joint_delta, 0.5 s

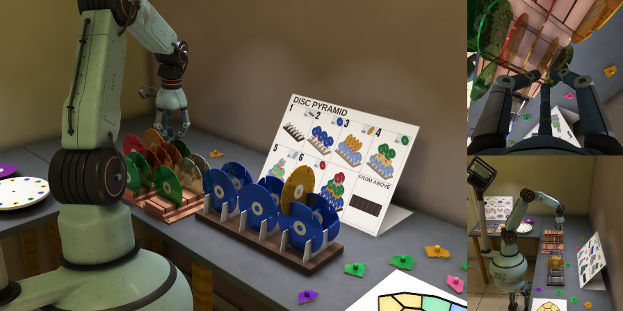R joints 46 21 97 11 56 24, 354 -349 154, 5 3 -100, 24 -97 -1, 19, tips 0 -17 147, 15 9 147, -15 9 146. Torso joints 257. Base. Camera -989 232 687, 79 -47 -38, -51 -86 1

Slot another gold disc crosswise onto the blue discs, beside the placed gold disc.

R497508508503482498495t500505500i496498500m503498500
